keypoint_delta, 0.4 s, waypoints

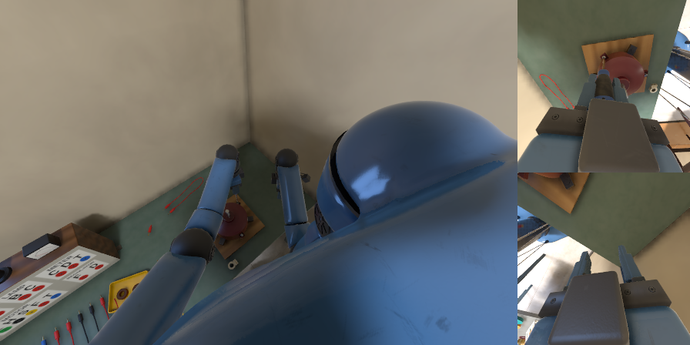R 96 751 416, 0 100 0, 4 0 100, 52. L -105 739 424, 0 100 0, 37 0 -93, 30. Base. Camera 951, 0 83 56, 100 0 0

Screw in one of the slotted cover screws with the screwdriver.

R500500500 L501496501519501534479501467 B500500500
